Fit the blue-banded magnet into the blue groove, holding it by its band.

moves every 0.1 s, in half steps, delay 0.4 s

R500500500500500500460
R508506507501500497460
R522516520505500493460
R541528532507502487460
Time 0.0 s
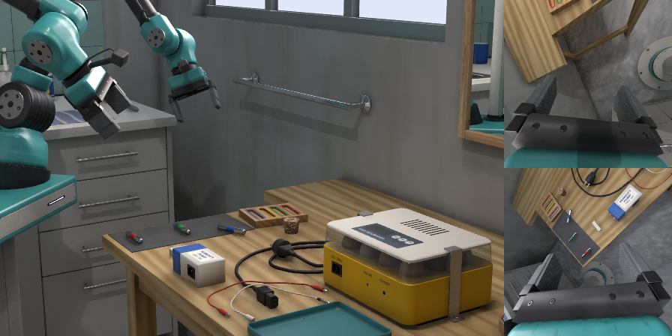C514 R431576653558579519492529405094 L461598793531587460406535504094

R554538544506506483500
R563548552506508483500
R569552555505510484500
R568552554499512487500
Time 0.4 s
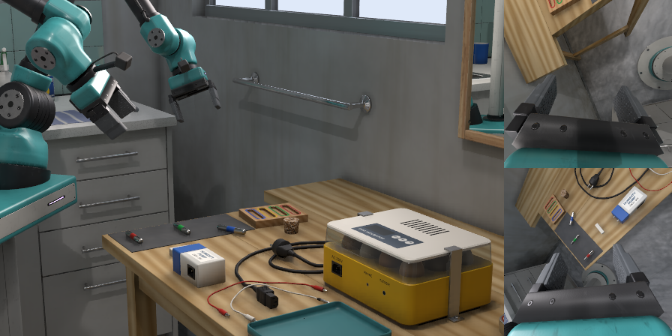C514 R436580657562576521493532406066 L461598793531587460406535504094

R561550549497514490500
R554544544496514493500
R542534531495512496500
R529524523495508498500
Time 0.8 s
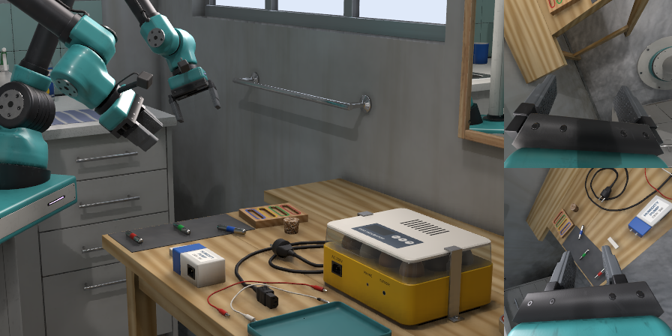C514 R451591668572567518490536407044 L461598793531587460406535504094

R523520517496506500500
R524520519496506500500
R524522519496508502500
R529528523495510503500
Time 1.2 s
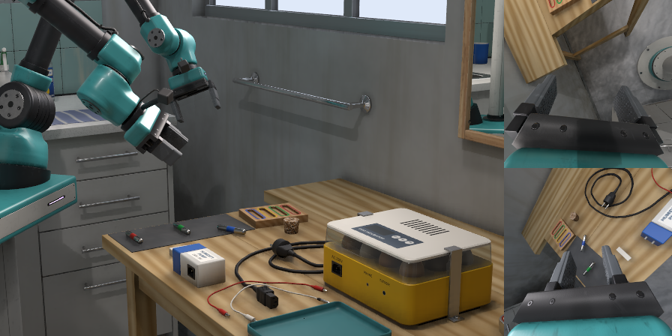C514 R460599676575565510483533407044 L461598793531587460406535504094

R544546535489516506500
R560562547484520509500
R563570548483522514500
R556572544482524517500
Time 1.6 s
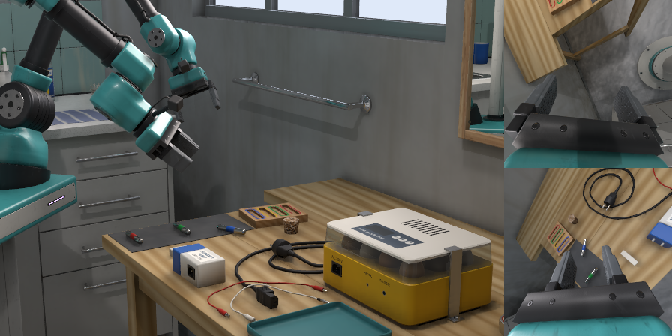C514 R466604680575566503477530407044 L461598793531587460406535504094

R547570540486522519500
R539566538488520520500
R530554525492516518500
R520544519494512515500
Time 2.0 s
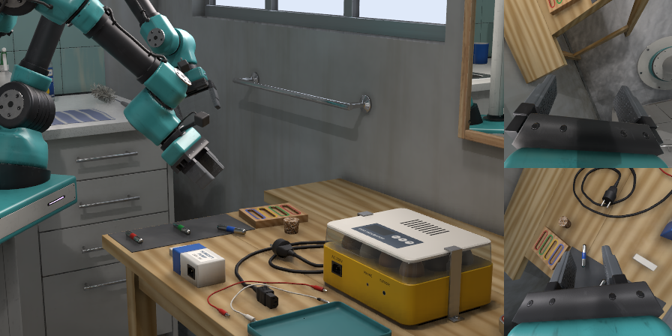C514 R479618689568572482460515410044 L461598793531587460406535504094

R512530509497508511500
R507520508497506506500
R504510503
R501506502
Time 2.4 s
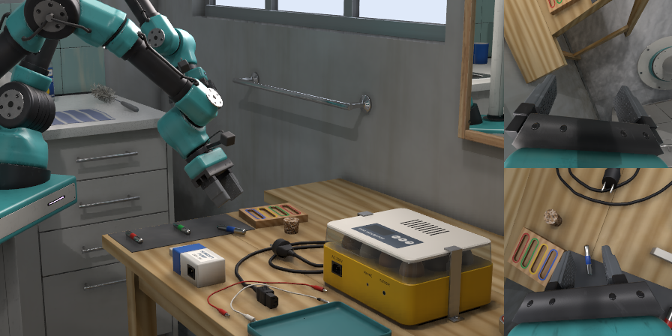C514 R486630696554578469447503415044 L461598793531587460406535504094

R501500497501500502500
R500500500
hold
hold
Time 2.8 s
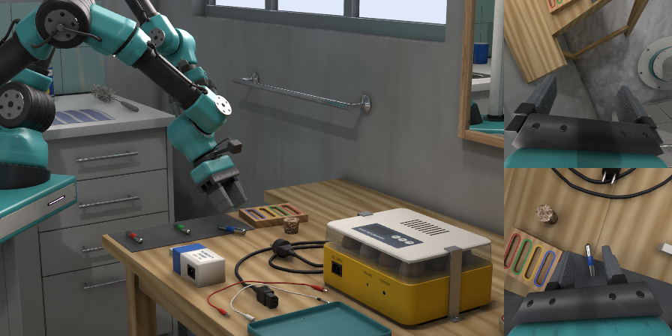C514 R487633696551579467445500416044 L461598793531587460406535504094

hold
R505516502
R508530502499498498500
R505538502
R501534502500498500500
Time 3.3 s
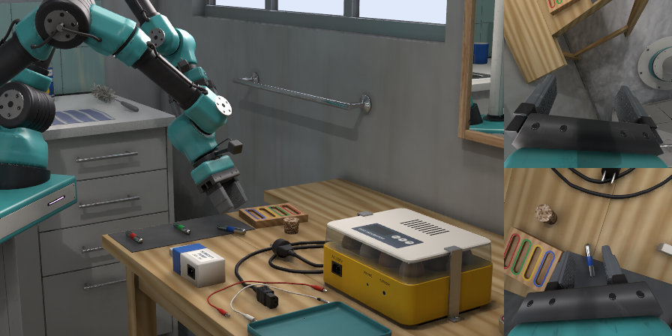C514 R487633697550580467445500416044 L461598793531587460406535504094

R500530500
R500522500
R500516500
R500510500
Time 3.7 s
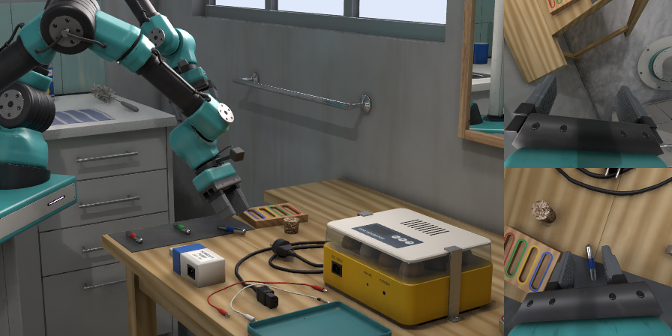C514 R488640697551580467446500416044 L461598793531587460406535504094

hold
hold
R500500500500500500460
R500500500500500500460
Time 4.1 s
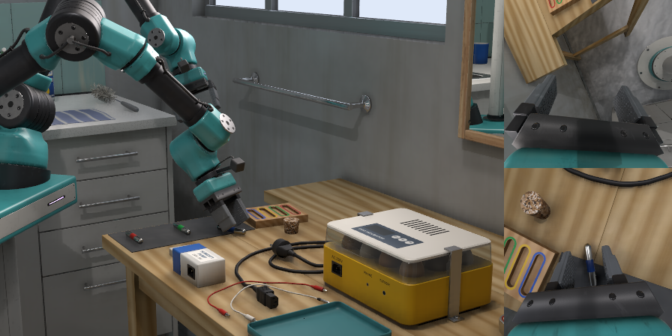C514 R488644697551580468446500416044 L461598793531587460406535504094

R500500500500500500460
R500500500500500500465
hold
hold
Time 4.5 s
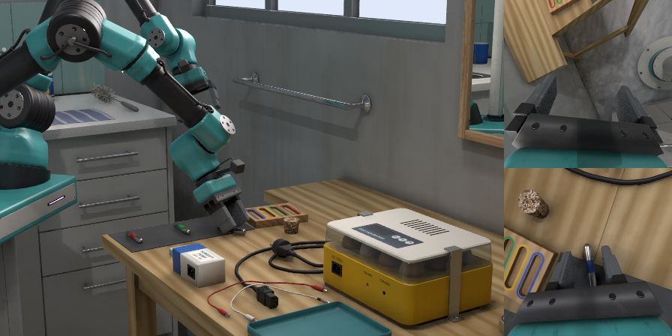C514 R488644697551580468446500416034 L461598793531587460406535504094

hold
hold
hold
hold
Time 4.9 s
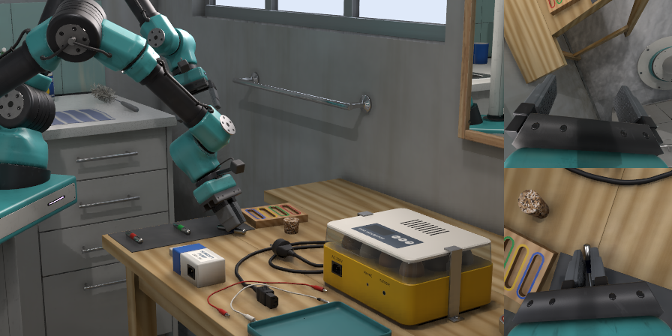C514 R488644697551580468446500416011 L461598793531587460406535504094

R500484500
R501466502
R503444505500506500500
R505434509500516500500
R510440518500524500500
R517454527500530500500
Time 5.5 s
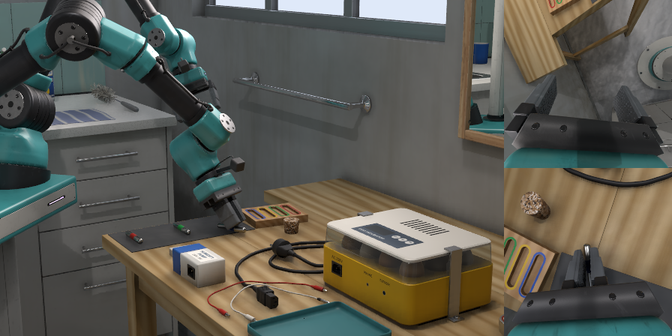C514 R488641697551580468446500416011 L461598793531587460406535504094

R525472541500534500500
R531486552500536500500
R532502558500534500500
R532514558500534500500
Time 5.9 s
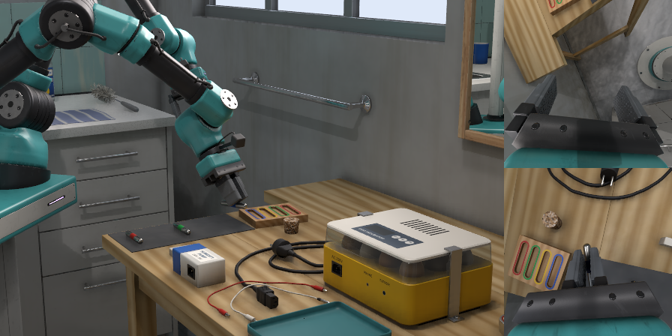C514 R490628701545580460433500426011 L461598793531587460406535504094

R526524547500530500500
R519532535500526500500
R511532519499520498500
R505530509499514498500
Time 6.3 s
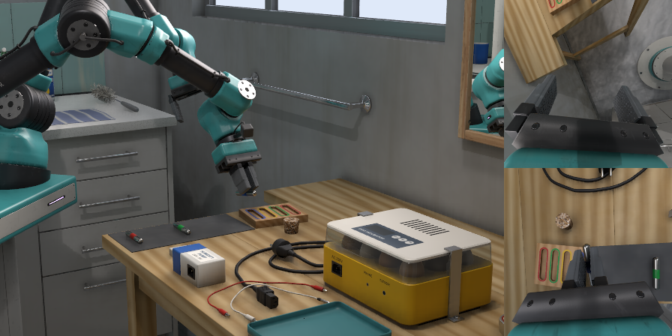C514 R497628712533580450416500446011 L461598793531587460406535504094

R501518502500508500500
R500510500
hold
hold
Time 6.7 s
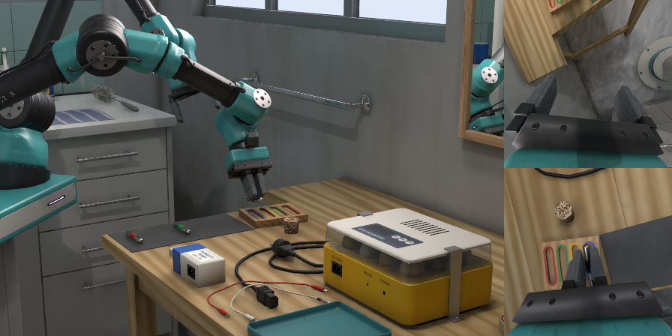C514 R500634717525580445409501459011 L461598793531587460406535504094

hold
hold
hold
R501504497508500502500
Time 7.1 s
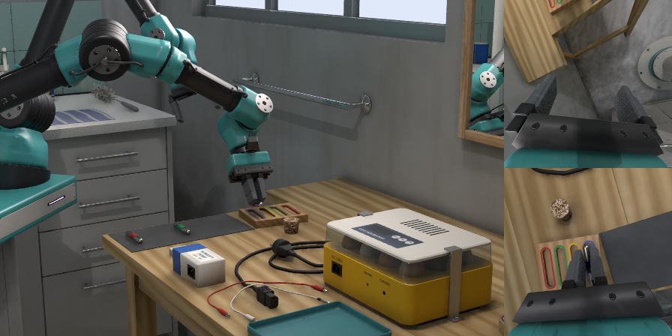C514 R500636717524580445408500461011 L461598793531587460406535504094

R502510495517502506500
R502516495526502511500
R500518500526500511500
R500518500517500506500
R500516500508500502500
R500512500
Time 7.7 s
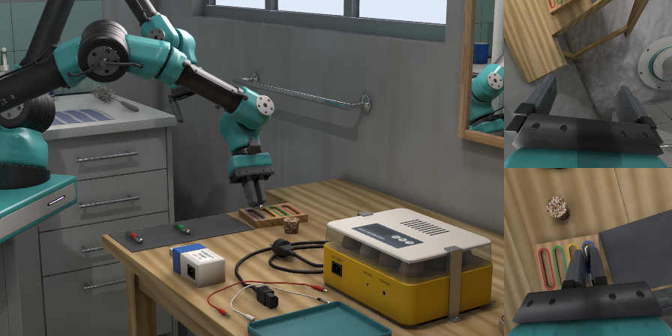C514 R500638717519587454408501462011 L461598793531587460406535504094

R500508500
R500504500
R500502500
hold
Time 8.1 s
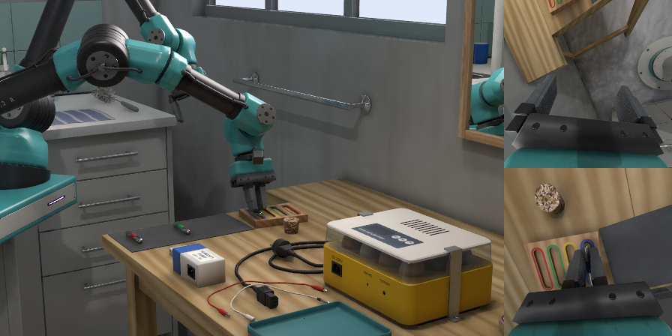C514 R500641717517591461408501462011 L461598793531587460406535504094

R500500500
R500500500500500500510
hold
hold
hold
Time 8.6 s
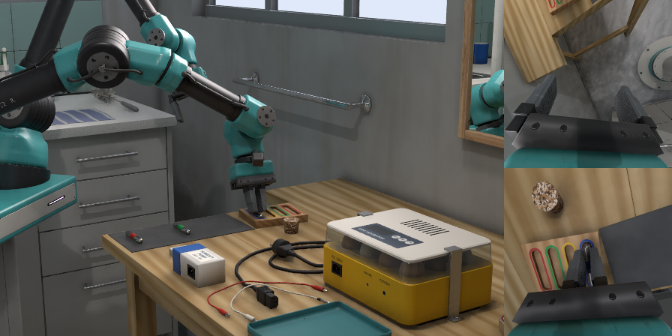C514 R500642717517591461408501462011 L461598793531587460406535504094

R500498500
R500486500
R500472500500500500540
R497452504500500500540
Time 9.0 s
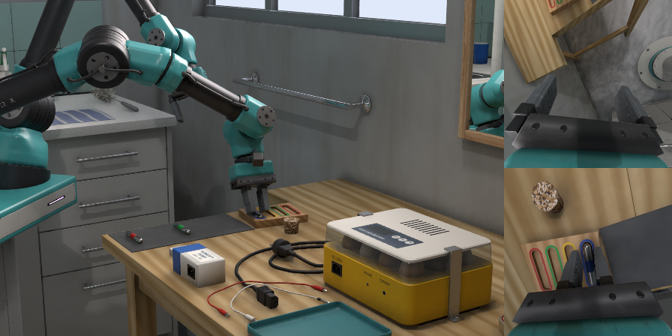C514 R500642717517591461408501462021 L461598793531587460406535504094

R497436506500500500540
R497430511500500500540
R494436515500500500540
R494450515500500500540
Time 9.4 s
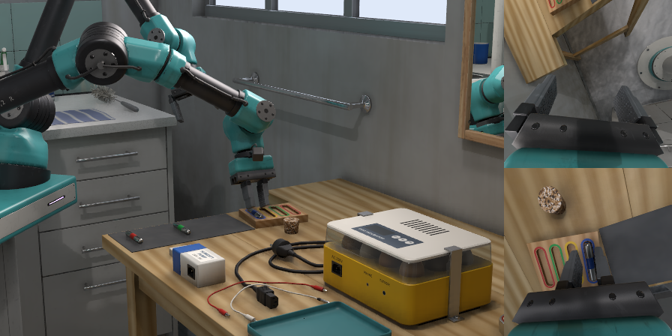C514 R500636717517591461408501462032 L461598793531587460406535504094

R496464509500500500535
R498480505
R499490503
hold
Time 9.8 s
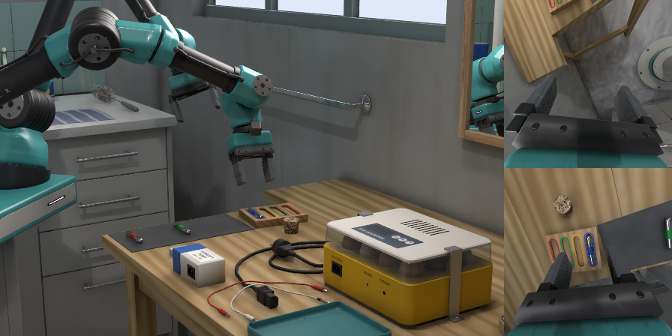C514 R498622720517591462408501462068 L461598793531587460406535504094

hold
R500500500
hold
hold
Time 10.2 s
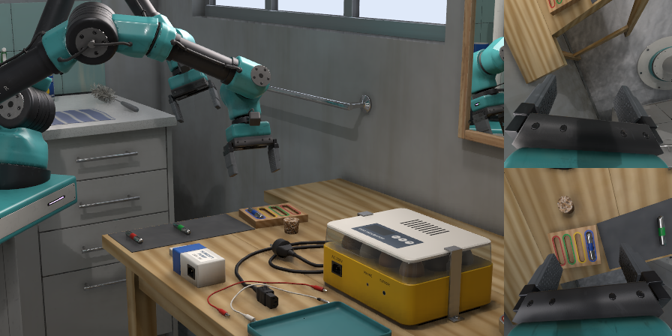C514 R498620720517591462408501462094 L461598793531587460406535504094

hold
hold
hold
hold
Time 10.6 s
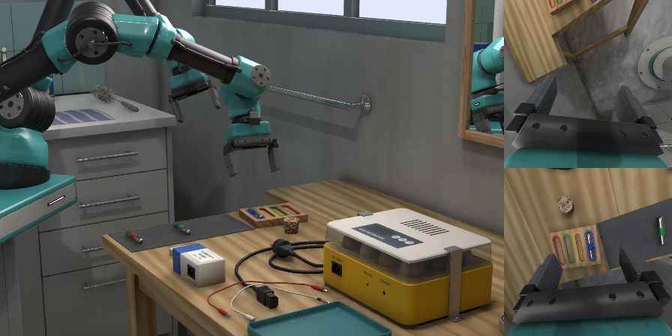C514 R498620721517591462408501462094 L461598793531587460406535504094

hold
hold
hold
